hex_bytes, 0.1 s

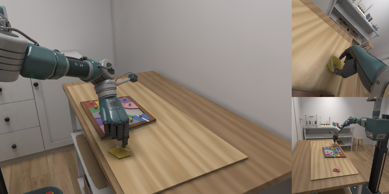R -83 406 639, 0 100 0, 45 0 -89, 22, tips 15 21 124, 15 73 126, 7 44 74, -10 40 66, -21 39 59. Base. Camera 460, 0 38 93, 100 1 0

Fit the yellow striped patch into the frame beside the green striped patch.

7FD80C833800800800D398078428038057B3809800800800800800800800800800800800800
